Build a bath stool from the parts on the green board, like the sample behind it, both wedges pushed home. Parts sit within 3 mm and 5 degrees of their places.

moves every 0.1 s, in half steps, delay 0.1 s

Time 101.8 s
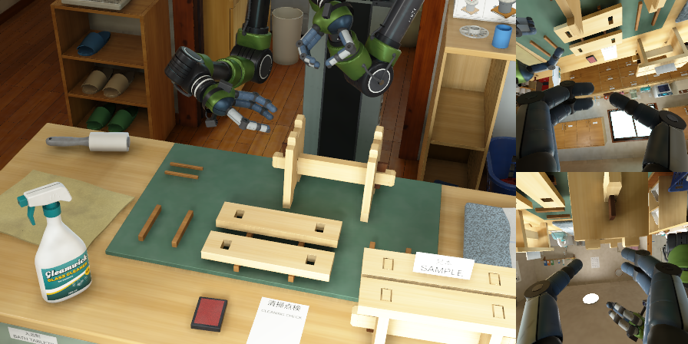C536 R507715591590542485516500599073t500454646i512544647m488544647e497723686 L541681589467569435582487444017t500517628i512483629m488483630e587720660

R491554409516504553500 L619586464529538549500
R493552410516504553500 L617588472529534549500
R499552412515504552500 L615592475526532552500
R507552414514504553500 L614600477527530559500
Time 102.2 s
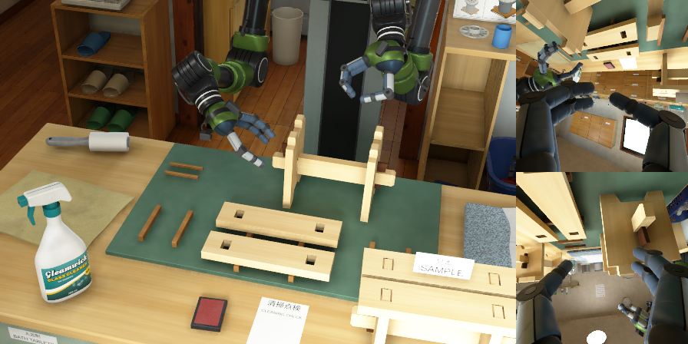C536 R505725576573568490518496598087t500448646i512552647m488551647e496719672 L560696583436564457567520428019t500519629i512482630m488482630e610725669

R515554420512506552500 L615608475524526567500
R526554429509506553500 L615616478519522576500
R534554441504508550500 L614622480513518581500
R542552456499506547500 L606622486504512583500
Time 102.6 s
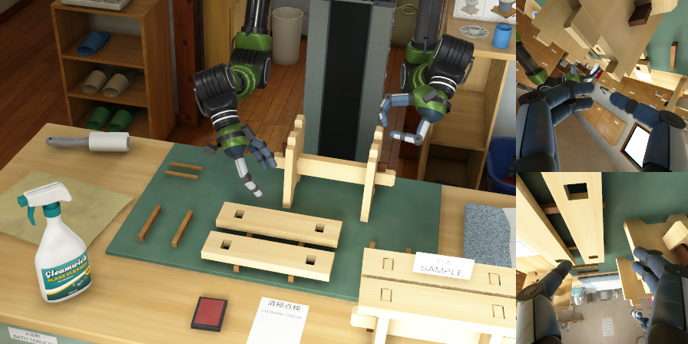C536 R507735562549587494522495597087t500447646i512552647m488551647e500714662 L579715579410538477541551424019t500519629i512482630m488482630e615726681

R545550474493506541500 L591616491497508576500
R540540485491504532500 L569600496493502564500
R532530494491504522500 L545578500492500547500
R520518498494502513500 L527552503494500529500
